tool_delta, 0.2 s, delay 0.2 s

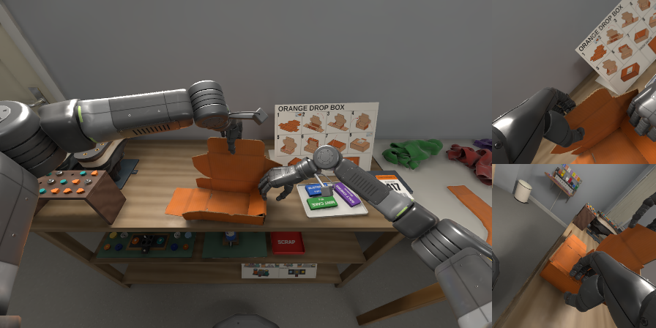R 89 526 390, -21 98 2, -98 -21 3, 32, tips 15 23 124, 21 70 125, 4 71 126, -13 71 121, -28 72 109. L -35 359 463, 1 100 8, -20 8 -98, 31, tips 15 -23 125, 21 -70 126, 4 -69 126, -13 -68 122, -28 -74 109. Base. Head 0 42. Camera 1408, 0 69 73, 100 0 0

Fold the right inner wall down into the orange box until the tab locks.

R501498506502500500499t500500500i501506501m500493498r500500500l500500500 L485496500498500497484t499492500i500510500m500509500r500510500l501509500 B500500500
